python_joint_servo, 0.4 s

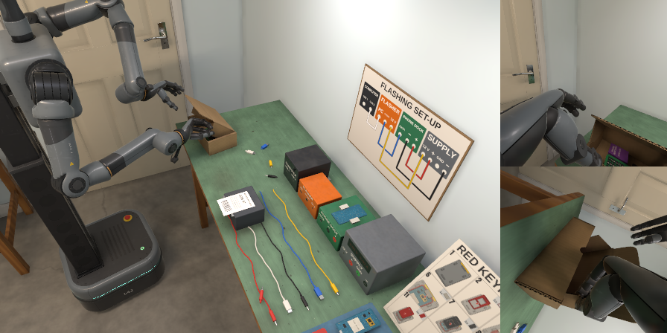R joints -17 21 -19 113 20 -9 -84, 555 -213 107, 93 -27 -24, 30 95 8, 0, tips 15 32 123, 23 47 124, 6 47 122, -12 35 113. L joints 107 16 -109 106 -133 94 5, 492 -51 199, 64 -28 -72, -60 -77 -23, 81, tips 17 1 124, 28 -98 125, 6 -96 125, -17 -97 121. Torso joints 723. Base. Camera 73 -1282 990, 39 62 -68, 84 -54 0
right.servo_j([-0.301, 0.360, -0.335, 1.980, 0.346, -0.154, -1.468])
right.gripper.move(0.000)
right.move_thumb(0.015, 0.032, 0.123)
right.move_index(0.023, 0.047, 0.124)
right.move_middle(0.006, 0.047, 0.122)
right.move_ring(-0.012, 0.035, 0.113)
left.servo_j([1.876, 0.271, -1.902, 1.851, -2.328, 1.643, 0.084])
left.gripper.move(0.081)
left.move_thumb(0.017, 0.001, 0.124)
left.move_index(0.028, -0.098, 0.125)
left.move_middle(0.006, -0.096, 0.125)
left.move_ring(-0.017, -0.097, 0.121)
torso.move(0.723)
base.move(0.000, 0.000, 0.000)

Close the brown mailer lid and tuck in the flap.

right.servo_j([-0.295, 0.364, -0.335, 1.975, 0.354, -0.173, -1.458])
right.move_thumb(0.020, 0.057, 0.114)
right.move_index(0.022, 0.033, 0.117)
right.move_middle(0.006, 0.044, 0.120)
right.move_ring(-0.013, 0.046, 0.121)
left.servo_j([2.008, 0.354, -1.875, 1.945, -2.275, 1.502, -0.206])
left.gripper.move(0.084)
left.move_thumb(0.017, 0.003, 0.124)
left.move_index(0.028, -0.097, 0.125)
left.move_middle(0.006, -0.097, 0.124)
